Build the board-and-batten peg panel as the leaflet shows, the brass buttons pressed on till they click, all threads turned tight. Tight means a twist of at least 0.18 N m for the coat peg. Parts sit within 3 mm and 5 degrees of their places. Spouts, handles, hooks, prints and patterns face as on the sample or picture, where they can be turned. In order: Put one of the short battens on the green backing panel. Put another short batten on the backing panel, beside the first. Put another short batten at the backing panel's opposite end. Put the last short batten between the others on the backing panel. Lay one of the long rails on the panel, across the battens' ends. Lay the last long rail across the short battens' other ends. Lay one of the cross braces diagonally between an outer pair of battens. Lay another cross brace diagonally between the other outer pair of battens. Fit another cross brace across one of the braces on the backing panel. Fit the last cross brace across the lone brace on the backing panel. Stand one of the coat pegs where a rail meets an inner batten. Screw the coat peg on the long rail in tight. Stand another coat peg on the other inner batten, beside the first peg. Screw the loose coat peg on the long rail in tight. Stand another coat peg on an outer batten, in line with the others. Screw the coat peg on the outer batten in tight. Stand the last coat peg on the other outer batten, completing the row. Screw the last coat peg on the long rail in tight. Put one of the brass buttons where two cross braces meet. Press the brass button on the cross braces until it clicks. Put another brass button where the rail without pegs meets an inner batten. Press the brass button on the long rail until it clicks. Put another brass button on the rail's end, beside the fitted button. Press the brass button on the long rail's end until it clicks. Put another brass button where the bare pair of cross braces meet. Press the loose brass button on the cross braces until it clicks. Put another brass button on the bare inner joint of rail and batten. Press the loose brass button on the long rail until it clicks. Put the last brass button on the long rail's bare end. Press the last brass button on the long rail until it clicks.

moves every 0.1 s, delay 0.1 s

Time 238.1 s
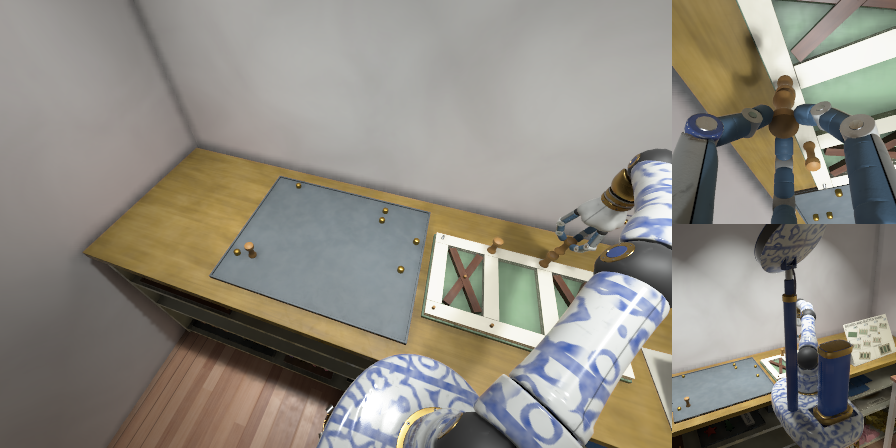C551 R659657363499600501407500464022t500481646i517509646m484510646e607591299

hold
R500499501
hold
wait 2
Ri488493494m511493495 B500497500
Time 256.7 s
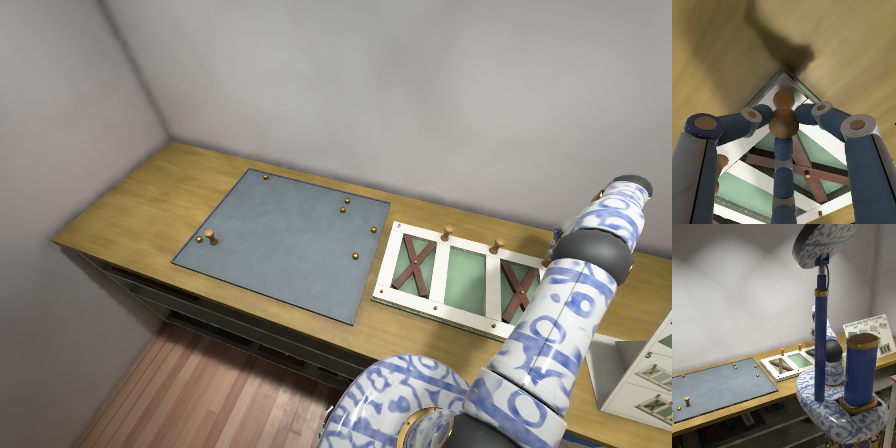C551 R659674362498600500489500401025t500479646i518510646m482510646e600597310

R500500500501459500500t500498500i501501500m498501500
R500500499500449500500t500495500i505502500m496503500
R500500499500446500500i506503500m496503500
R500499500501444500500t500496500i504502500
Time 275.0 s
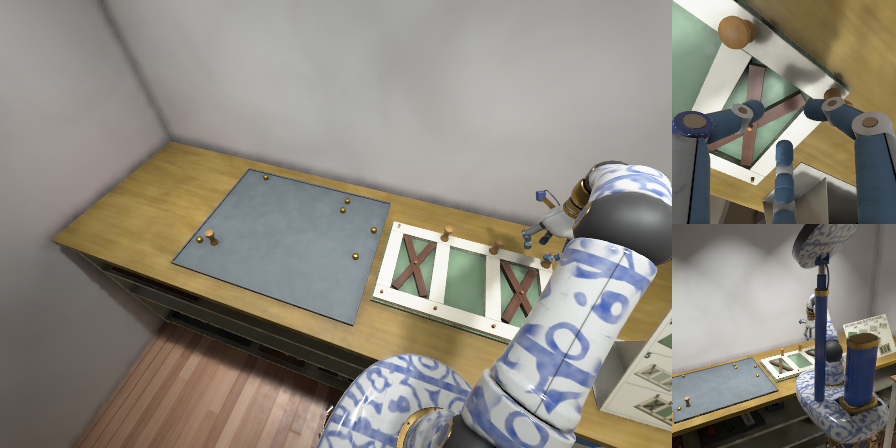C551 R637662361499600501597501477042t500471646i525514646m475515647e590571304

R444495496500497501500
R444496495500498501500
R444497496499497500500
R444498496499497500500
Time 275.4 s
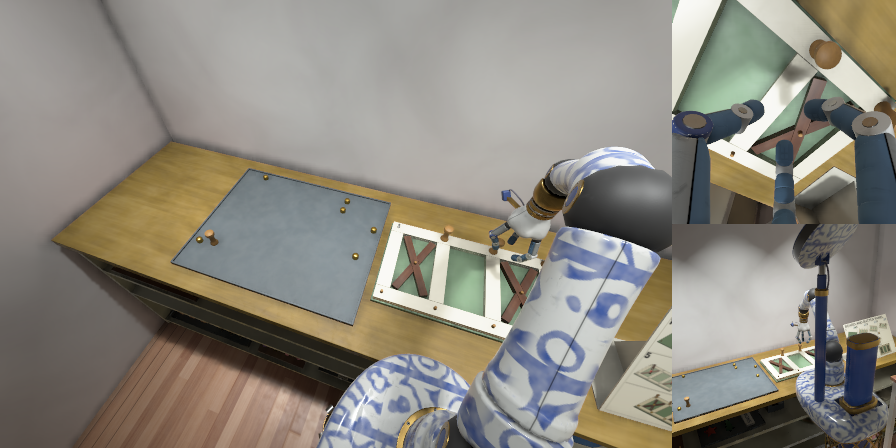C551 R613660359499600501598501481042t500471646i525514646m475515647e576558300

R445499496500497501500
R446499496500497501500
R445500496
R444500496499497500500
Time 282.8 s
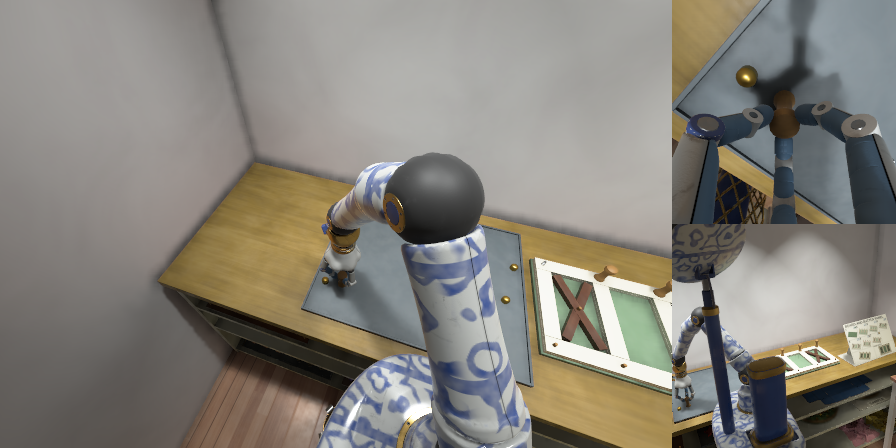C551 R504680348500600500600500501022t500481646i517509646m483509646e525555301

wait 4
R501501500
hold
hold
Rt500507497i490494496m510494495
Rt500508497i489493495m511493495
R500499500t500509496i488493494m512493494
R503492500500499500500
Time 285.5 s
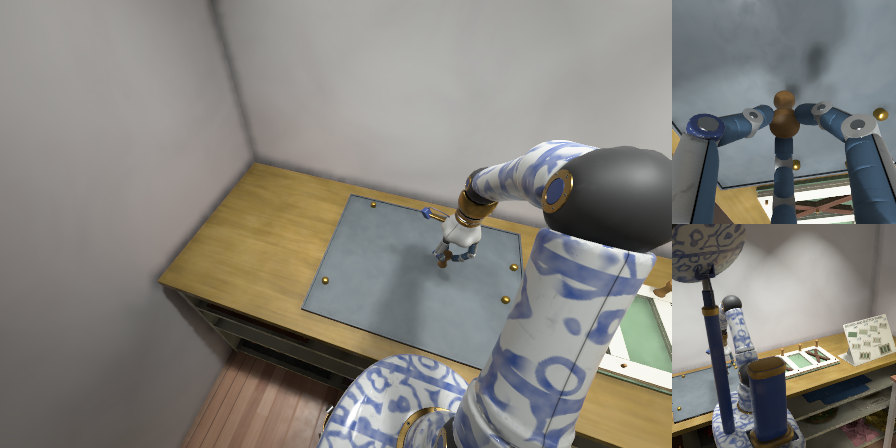C551 R578663355500600500587500550022t500481646i517509646m484509646e561548294

R555498504500490500500t500508496i490494495m509494495
R555499504500489499500t500506497i492495496m507495496e530513502
R555499505500489499500m508495496
R554500505500489499500t500508496i490494495m509494495
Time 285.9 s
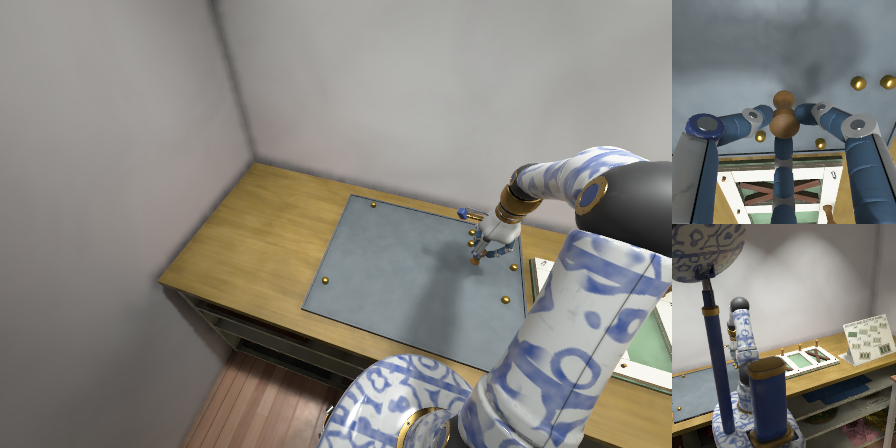C551 R598662357500600500579500561023t500481646i517509646m483509646e573553295

R554500505500489499500t500509496i489494494m511494494
R554501505501489499500t500510496i488493494
R555501505501489500500
R554502504500490500500
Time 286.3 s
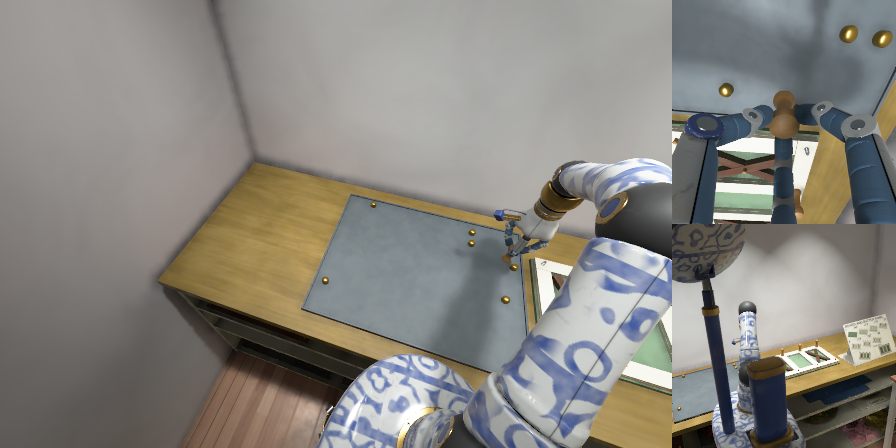C551 R625662360500600500566500575022t500481646i517509646m483509646e586561297

R554503505500490499500
R552504505501490499500
R548504504501490499500
R539505504500492499500
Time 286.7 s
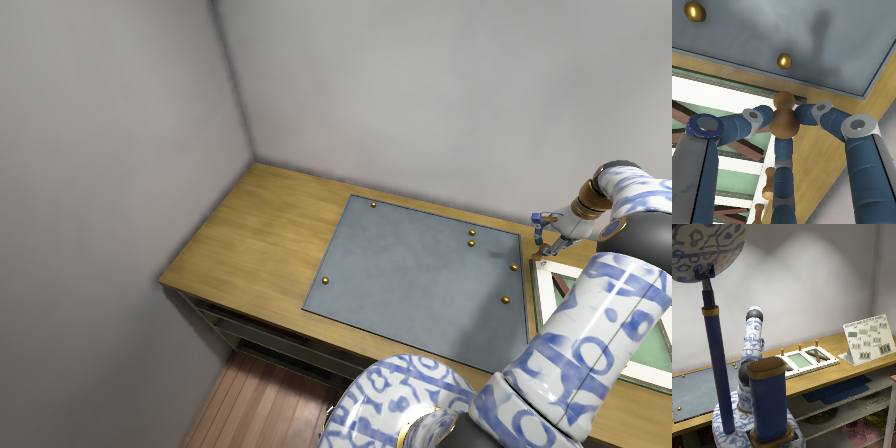C551 R648663362500600500554500584022t500481646i517509646m483509646e598576300

R528506504500494499500
R516506502
R506504500
hold
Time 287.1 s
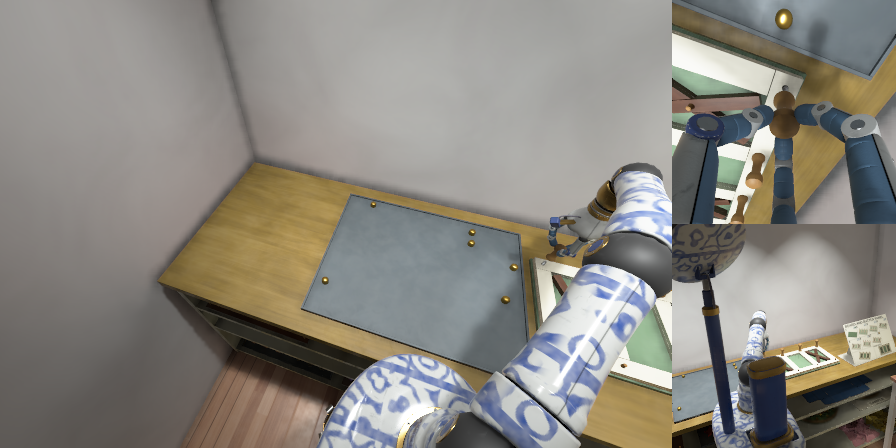C551 R657666363500600500548500588022t500481646i517509646m483509646e604590302

hold
hold
hold
R499501500
R499503501
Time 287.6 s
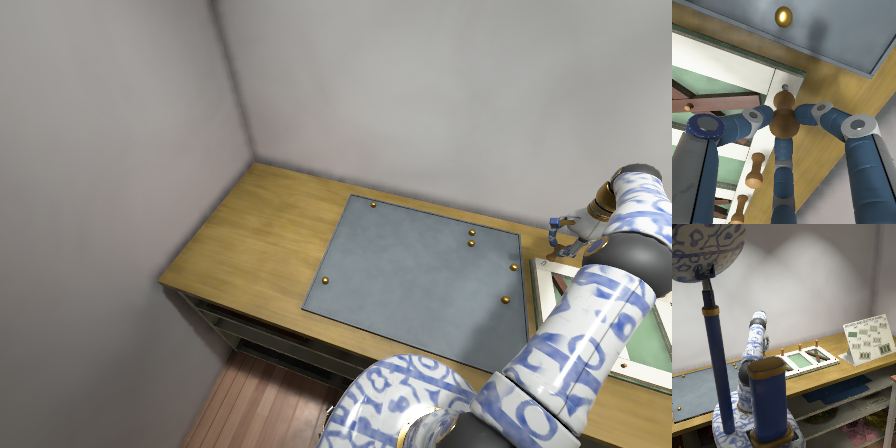C551 R658666363500600501548499588022t500481646i517509646m483509646e604590302

R500505501500500501500
R500506500
R500506500500500501500
R499505500
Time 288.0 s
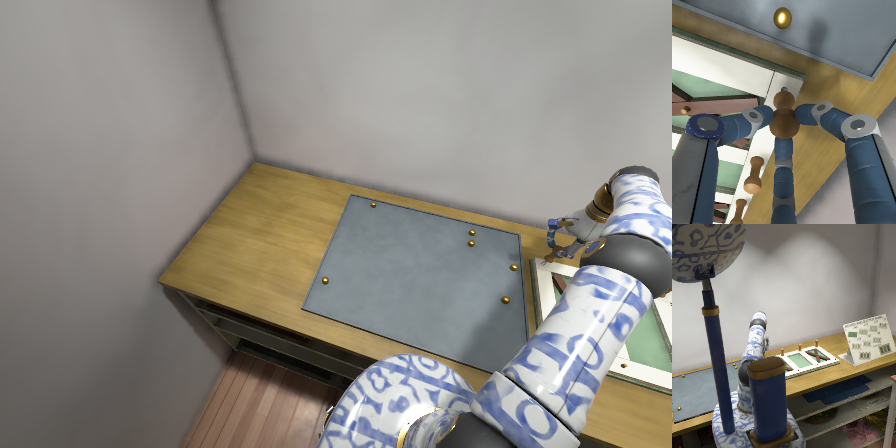C551 R658668363500600501548500588022t500481646i517509646m483509646e605592303

R499505501500500501500
R500505501
R500506500
R500506500
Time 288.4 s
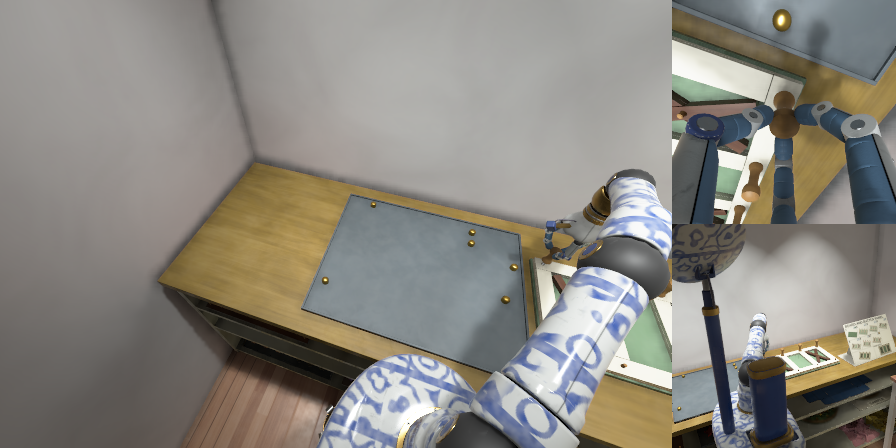C551 R658671363498600500548500588022t500481646i517509646m483509646e605594303

R500505500
R500505500
R500505500
hold
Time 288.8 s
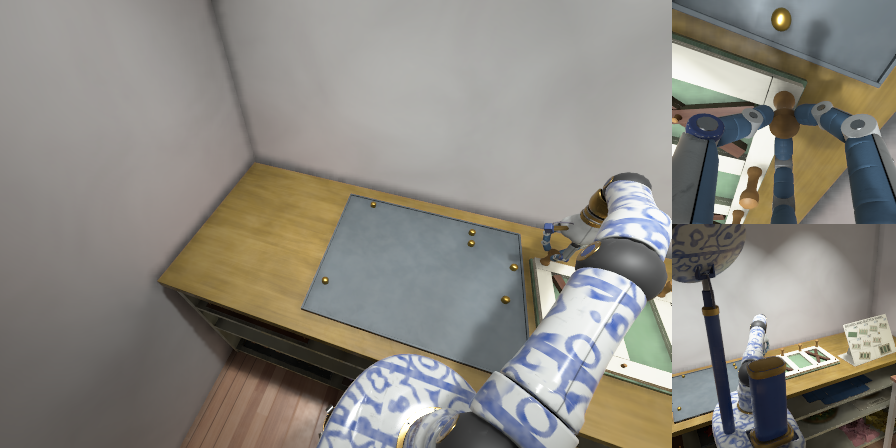C551 R658673363498600501548500588022t500481646i517509646m483509646e605595303

R500501500
hold
hold
R500500500500521500500t500513494i485490491m515491492
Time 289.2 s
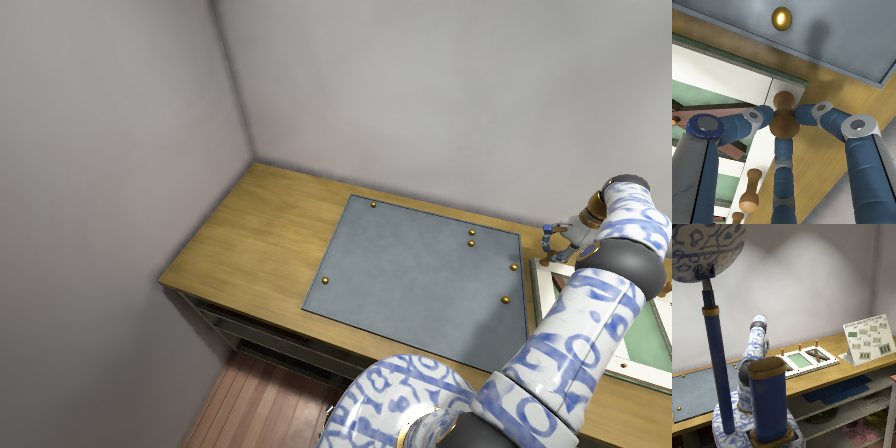C551 R658674363498600501548500588022t500481646i517509646m483509646e606595304

R500500500499542500500i484489491m516490492
R500500500499551500500
R500500500500552500500
R499500500500551500500
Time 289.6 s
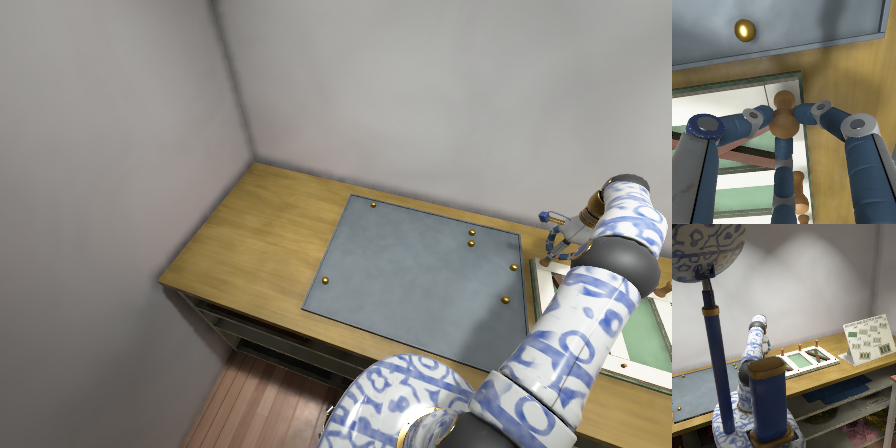C551 R658674363498600500589501546022t500481646i517509646m484509646e605595305

R499500500500551500500
R500500501499552500500
R500500501499552501500
R500500500500552500500
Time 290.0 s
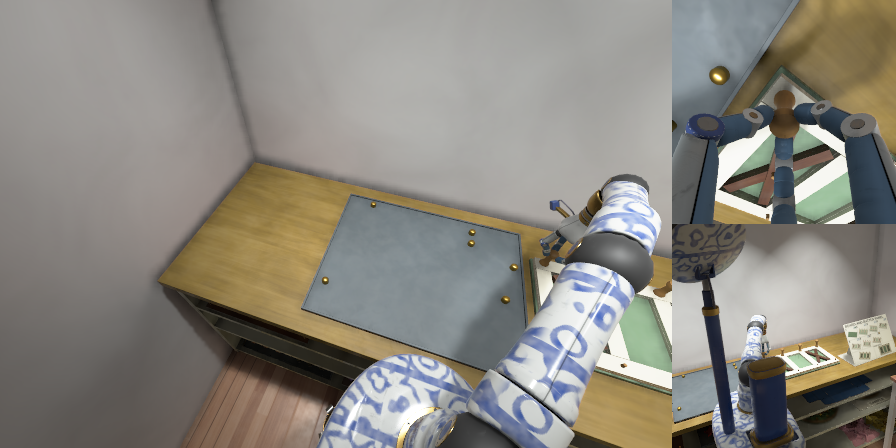C551 R658674363498600500596502472022t500481646i517509646m484509646e603595306

R500500500500551500500
R500500500499551500500t500514493i483491491m515490491
R500500500499551500500
R500500500500552500500
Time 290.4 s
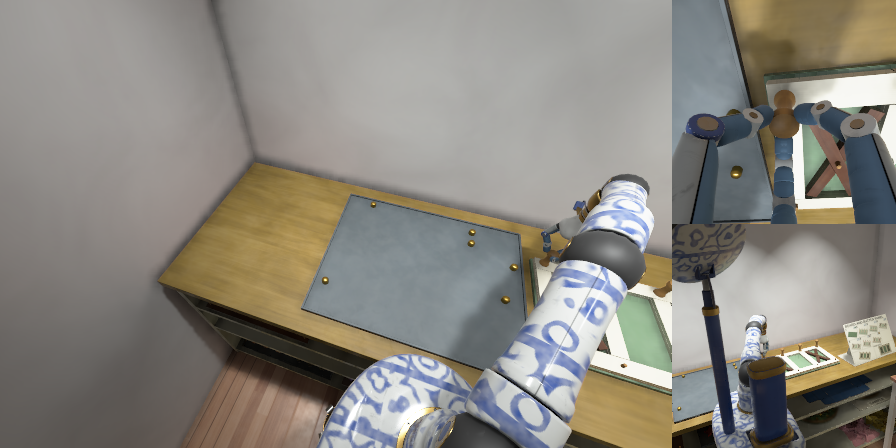C551 R658674363498600500558501419022t500481646i517508646m484509646e601595308

R500500500500552500500
R500500500499551500500
R500500500499550500500t500511495i487493494m511492494
R500500500500542500500t500504498i495498498m504497498
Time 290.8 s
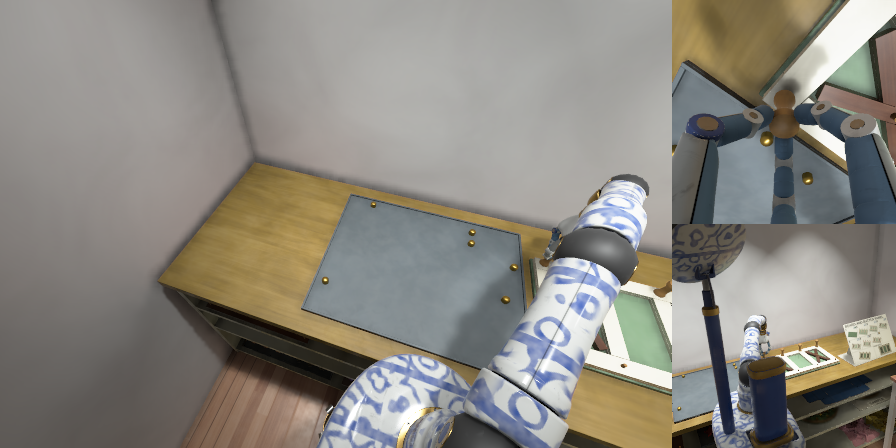C551 R658674363499600500477500403022t500481646i517509646m484509646e600596309

R500500500500527500500t500499500i501500500m499500500
R500500500500502500500t500499500i501501500m499501500
R500500500500478500500t500498500i501501500m499501500
R500500499500459500500t500498500i502501500m498501500
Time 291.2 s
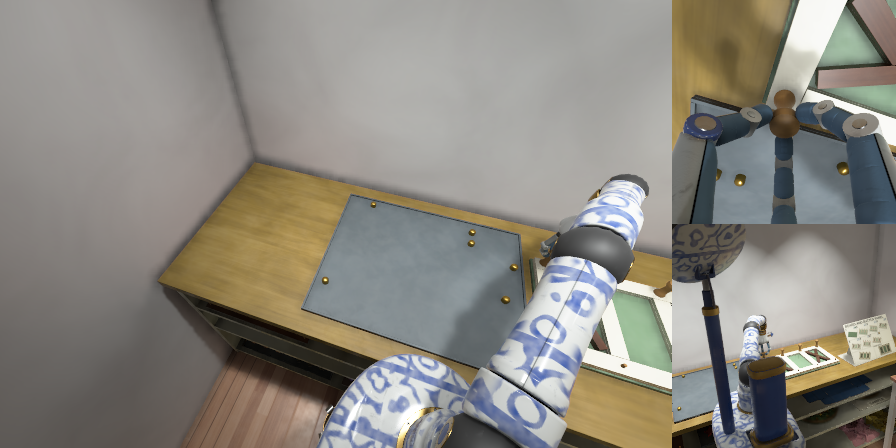C551 R658674363499600501455500411026t500479646i519510646m482510646e599596310

R500500500500448500500t500495500i504502500m495503500
R500500500501444500500t500494500i505503500m494503500
R500500500501444500500i503503500m496503500
R500499499501444500500
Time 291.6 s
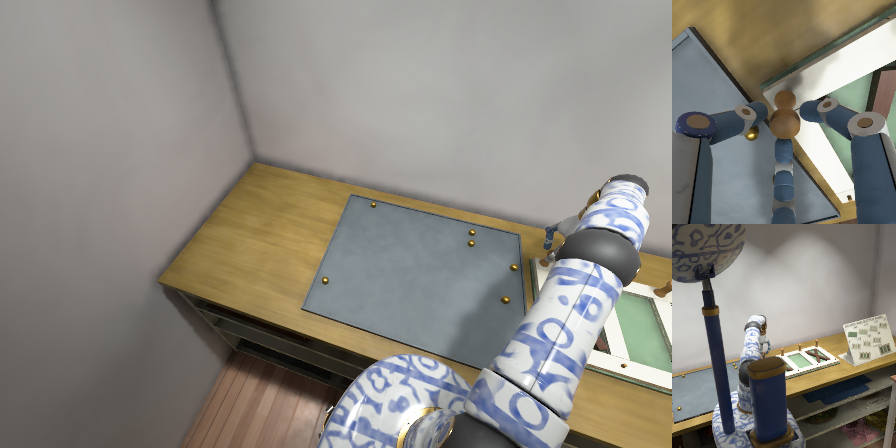C551 R658674363498600501518501402034t500475646i522512646m478512646e600596309

R500500500501443500500
R500500500500443500500
R500500500500443500500
R500500500501444500500
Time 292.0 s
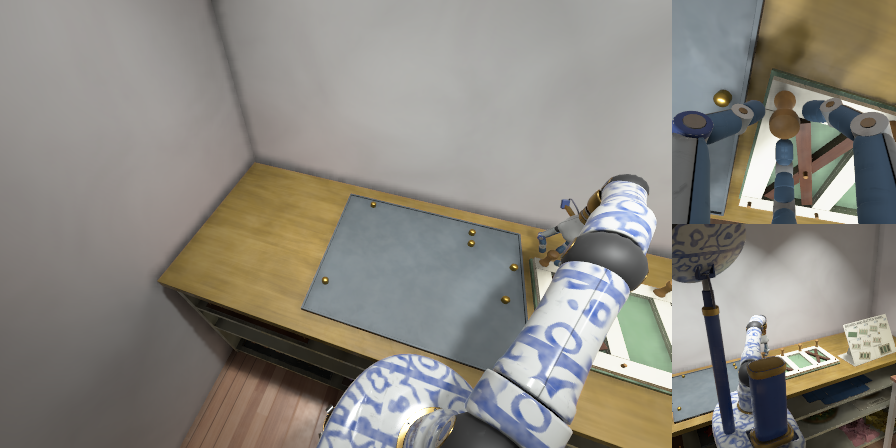C551 R658674363498600500590502457039t500472646i523514646m476514646e602596307

R500500499501444500500
R500500499501444500500
R500500500501443500500e506500494
R500499500501443500500
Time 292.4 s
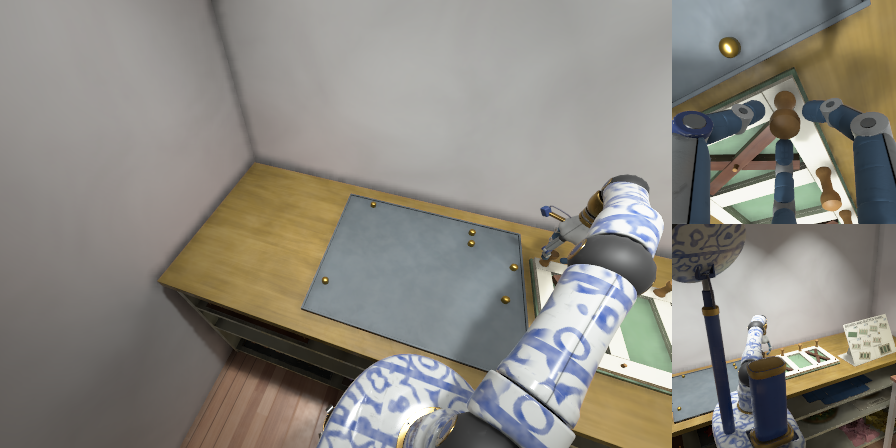C551 R658674363498600501593502537039t500472646i523514646m476514646e604595306

R500499500501443500500
R500500500500444499500
R500500500500444499500
R500500500501444500500
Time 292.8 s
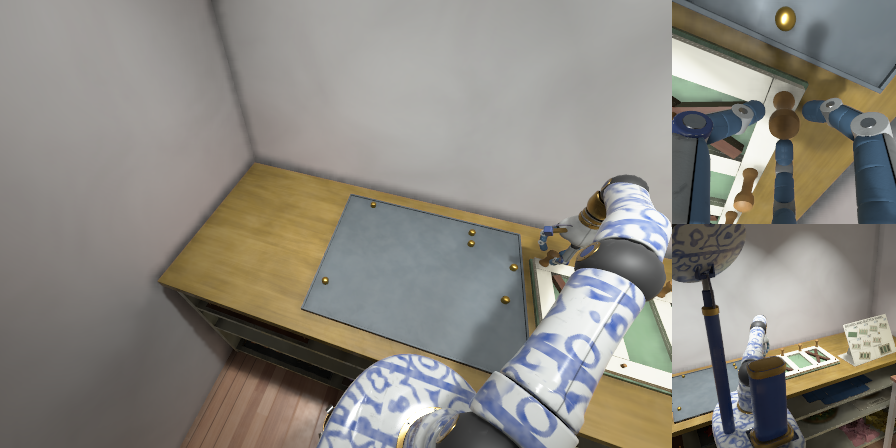C551 R658674363498600500544500590039t500472646i523514646m476514646e606595304

R500500500501444500500
R500500500501444500500
R499500500500443500500t500501500i499499500m502499500
R500500500500444500500t500507500i494496500m507496500
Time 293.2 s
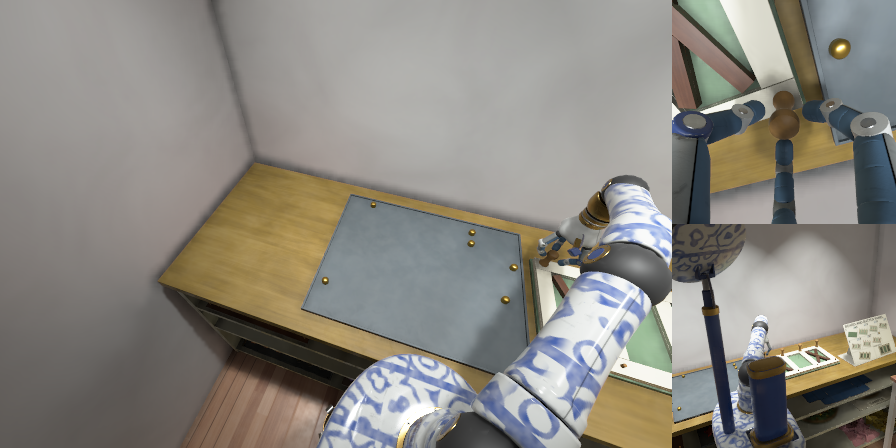C551 R658674363498600501454498589039t500472646i523514646m476514646e607596302

R500499500501448500500t500510500i491495500m510494500
R500499499501467500500t500510500i491495500
Rt500502499i496498498m504497498
R500500500500498500500t500506496i491494494m512494493
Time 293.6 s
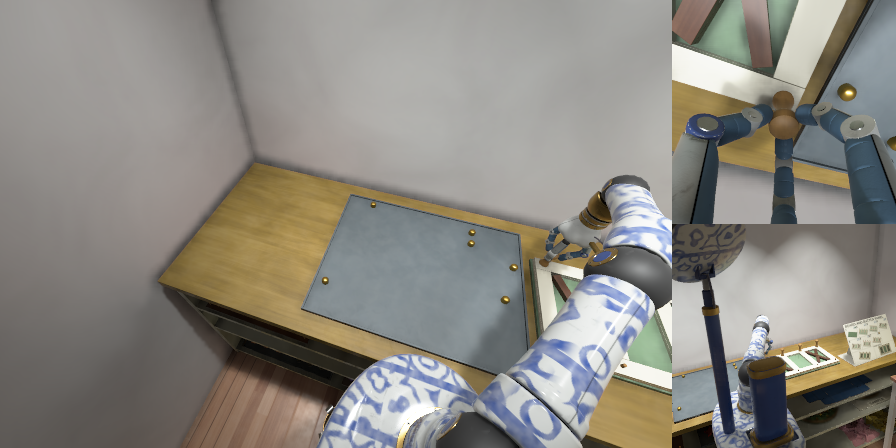C551 R658674363498600501412498548025t500480647i517510647m482510647e608597301

Rt500512493i485490490m519490488
Rt500513494i484490491m519490489
Rt500510496i487492493m516492492
Rt500507497i490494495m513494494
hold
R500498499i490493495
hold
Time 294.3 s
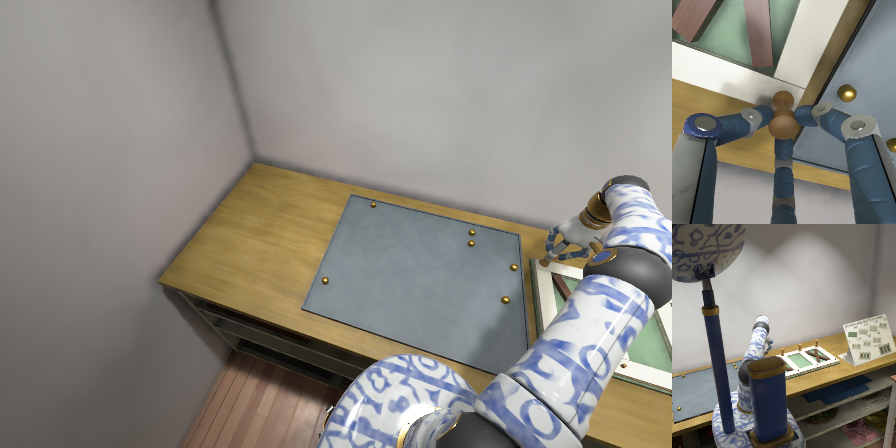C551 R658674363498600501411498546023t500480645i516510645m483509646e608597301

Rt500508497m514493493
Rt500510496i487492493m516492492
Rt500511495i486490492m518491490
R500498499500512500500t500512494i485490491
R500498500499535500500m519491489
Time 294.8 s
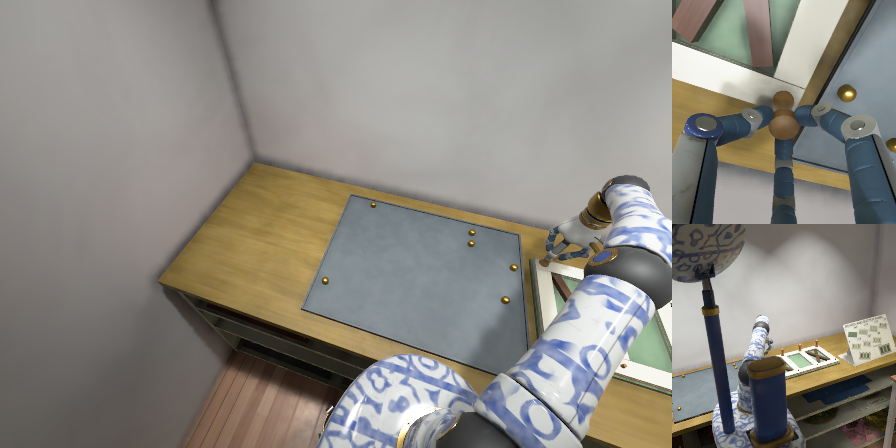C551 R658674363498600501411498546022t500481645i516510645m483509646e608597301

R500498500499551500500m518490490
R500498499499556500500t500511495i484491491
R500498499499556500500
R499498499499556500500
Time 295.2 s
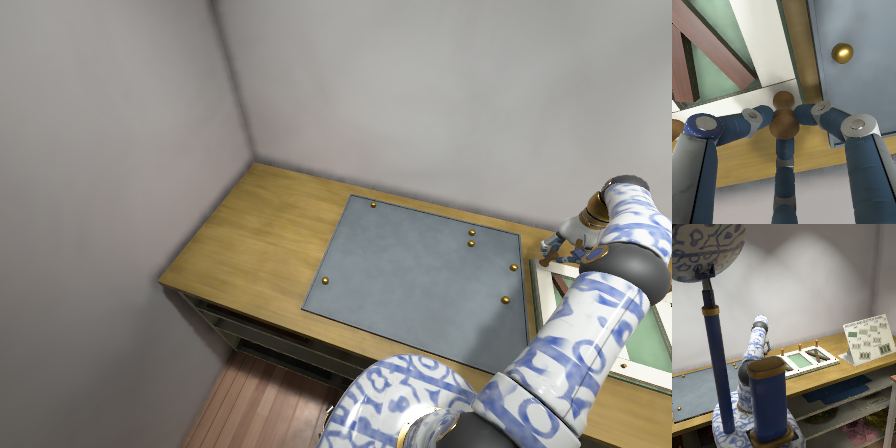C551 R658674363498600500466499594022t500481645i517509645m484510646e607596302

R499498499500557500500
R500498499500557500500
R500498499499557500500
R499498500499557501500e499502501
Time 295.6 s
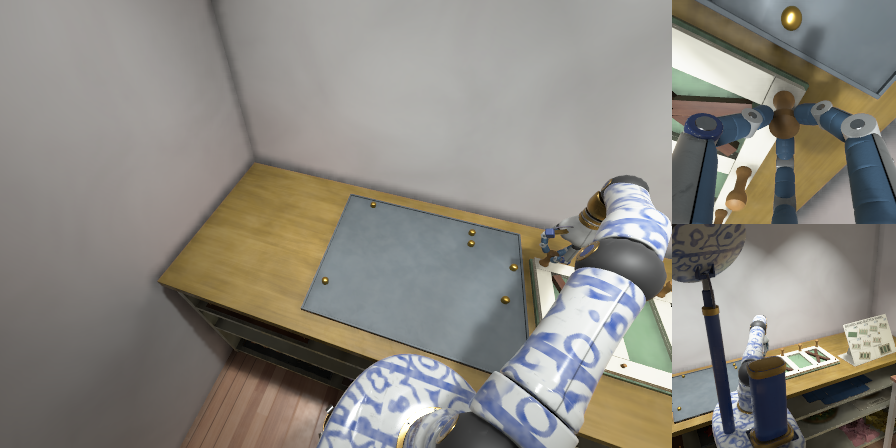C551 R658674363499600501547500588022t500481645i517509645m485510646e605595303

R499498500499557500500i483492491m516489490
R499498499500556500500
R499498500500556500500
R500498500499557500500
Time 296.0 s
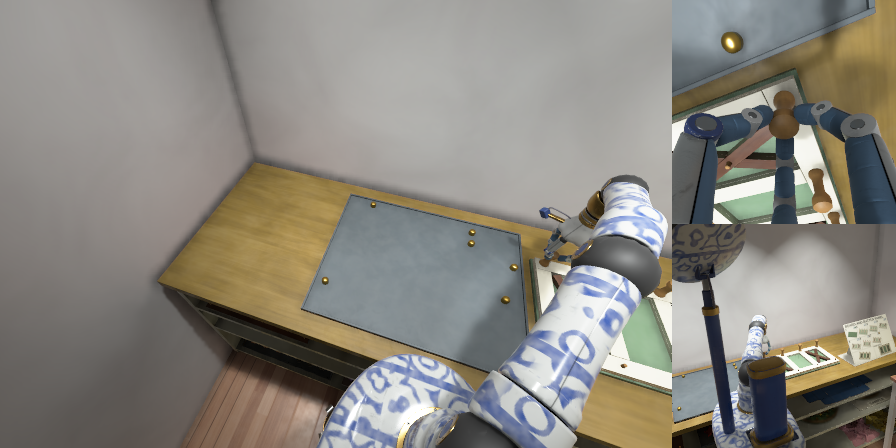C551 R658674363499600501597501524022t500481645i517509645m484510646e604595304

R500498500499556500500
R499498500500556500500
R499498500500556500500t500512494i483493491
R500498500499557500500
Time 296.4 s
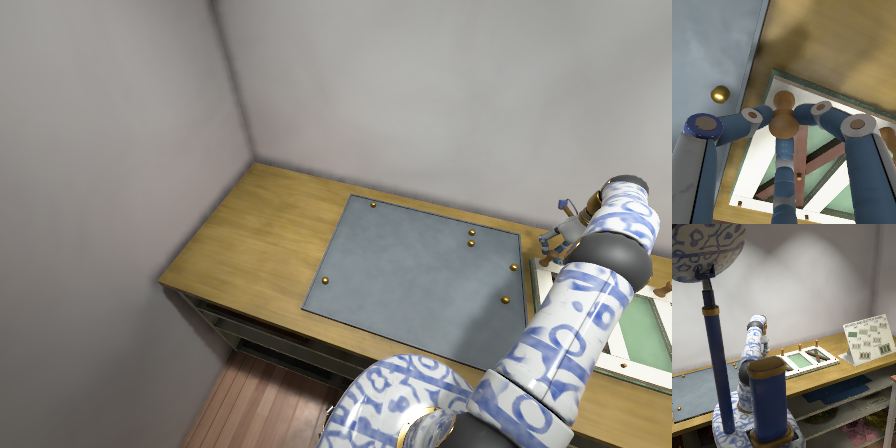C551 R658674363499600501589502454022t500481645i517509645m484510646e603595306

R500498500499557500500
R500498500500557500500
R500498500500557500500
R499498500499556500500
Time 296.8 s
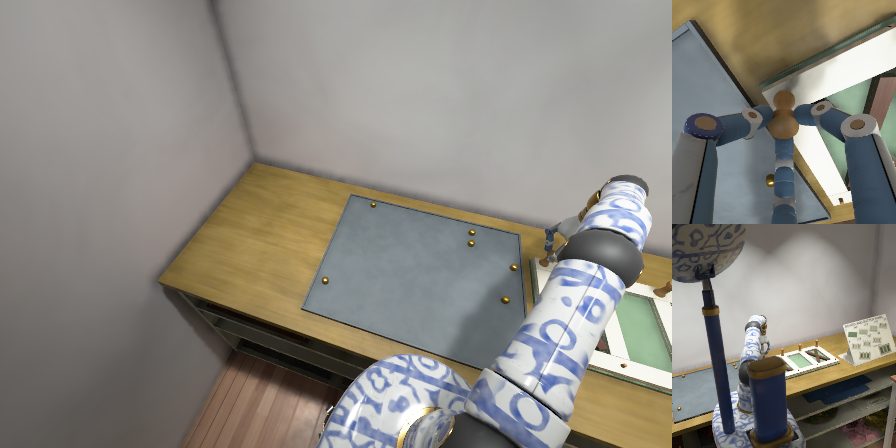C551 R658674363498600501515501401022t500481645i517509645m484510646e601595308

R499498500499551500500t500506497i491496496m508494495
R500498500500540500500t500499500i499500500m500499500
R500498500500518500500i501500500m499500500
R500498500500490500500t500499500i501501500m499501500
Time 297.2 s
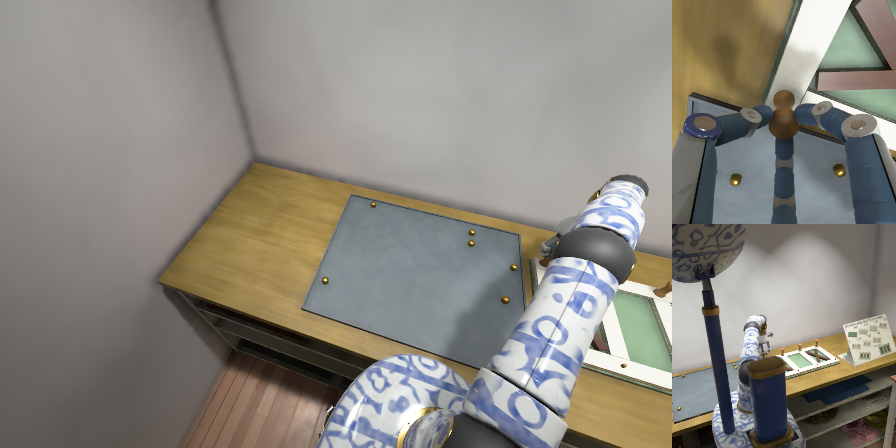C551 R658674363499600501451500413024t500480645i518509646m483510646e599596310

R500500500500467500500t500498500i501501500m499501500
R500500499501453500500t500497500i502501500m498501500
R499500499501446500500t500496500i504502499m497502499
R500500499501443500500t500498500
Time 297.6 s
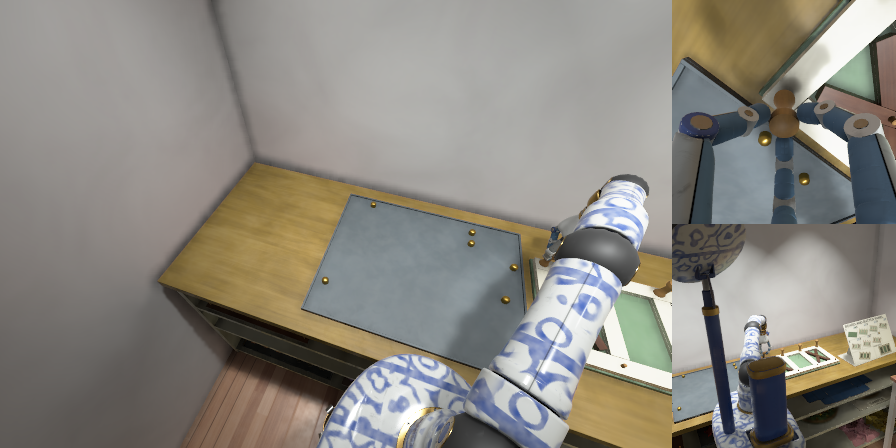C551 R658674363498600501501501400029t500477646i520511646m481511646e600595309

R500500500500444500500t500498500i503502500m496502500
R500500500500443500500t500498501
R500500500501444500500t500498501i501501501
R500500499501444500500t500498501i501501501
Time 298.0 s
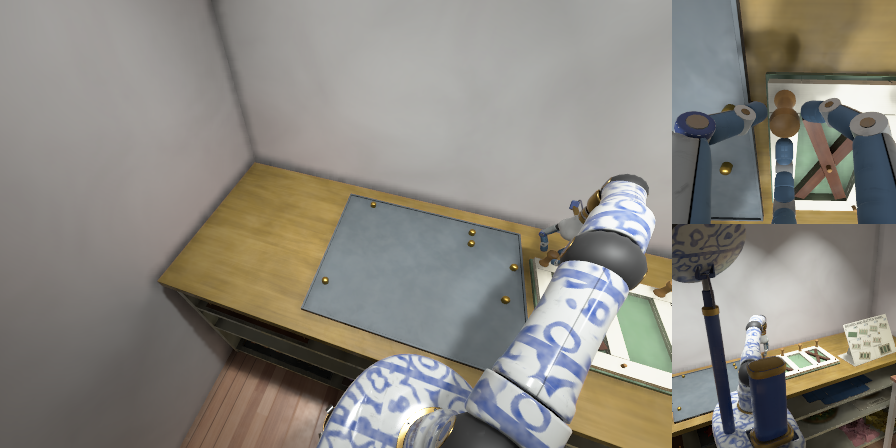C551 R658674363498600500574501433036t500474646i523513646m477513646e602595307

R500499500501443500500
R500499500500444500500
R500500499500444500500
R500500500501443500500
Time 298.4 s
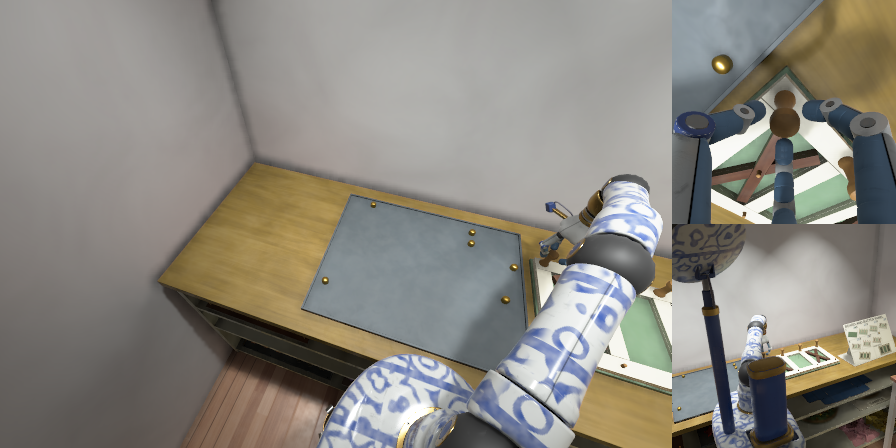C551 R658674363498600500599502510038t500473647i524514646m477514646e603595306

R500500500501444500500
R501500499501444500500
R500500500501444500500
R500500500501443500500
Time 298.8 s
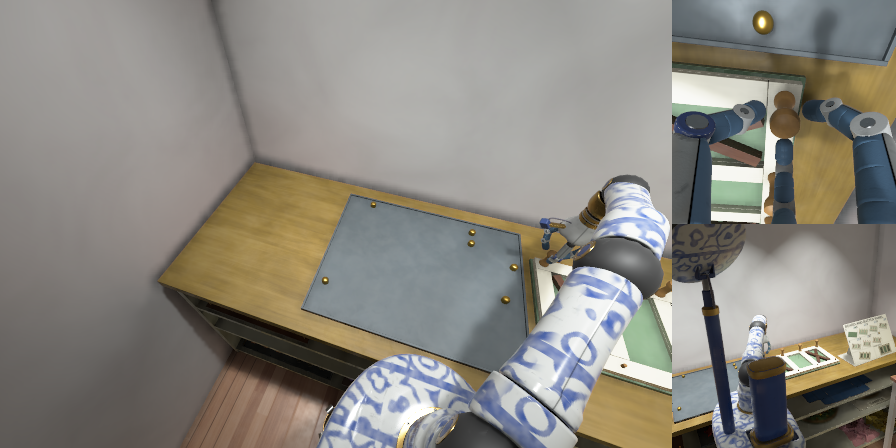C551 R658674363498600501559501581038t500473647i524514646m477514646e605595304

R500500500500444499500
R500500500500443499500
R500499500501444500500
R500500500501444500500
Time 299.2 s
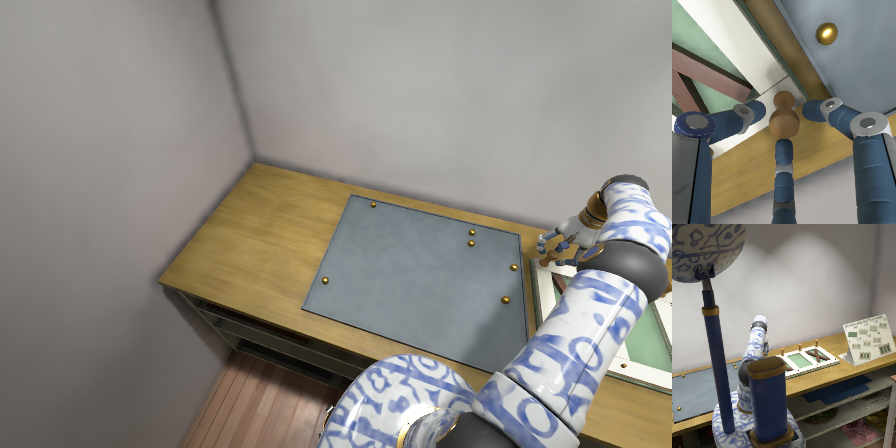C551 R658674363499600500480499598038t500473647i524514646m477514646e606596303

R500500500501443500500t500506500i495497500m504498501
R499500500500443500500t500511500i491495500m508495501
R500499499500456500500t500509500i492496500m507496500
R500499499500478500500t500505498i494497497m506496497
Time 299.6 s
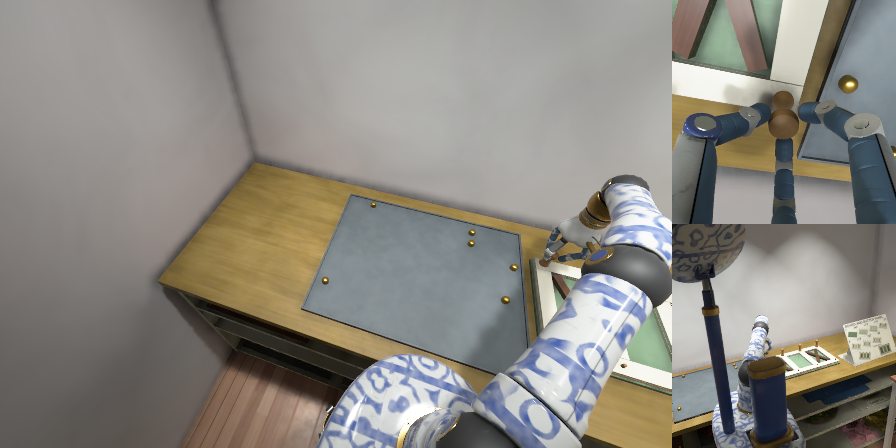C551 R658674363498600500420498560030t500478647i520511647m480512647e608597302

Rt500508495i490494494m512494493
Rt500513493i484490490m519490489
Rt500513493i485490491
R500499500500513500500t500508496i491494495m513494494e501500498
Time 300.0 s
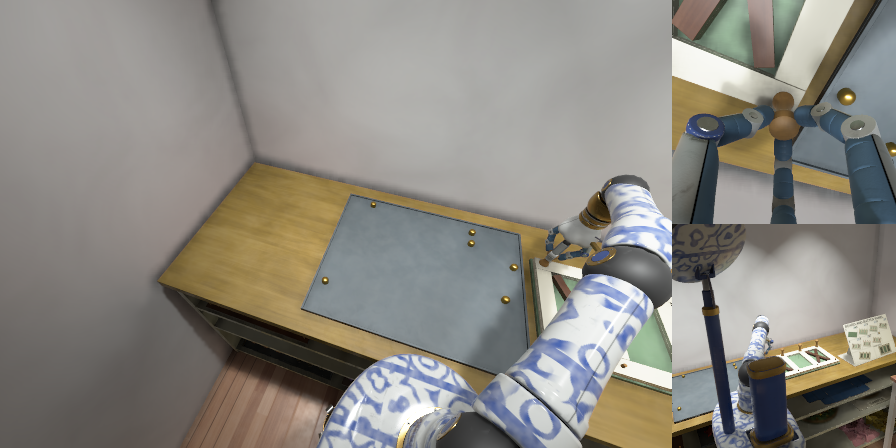C551 R658674363498600500410498543022t500481646i516510645m482509646e608597301

R500499500500535500500m513495494
R500499500500551500500m512494494
R499499500499555500500t500509496i488494494m513492493
R500499500499556500500t500510495i486493493m514491492
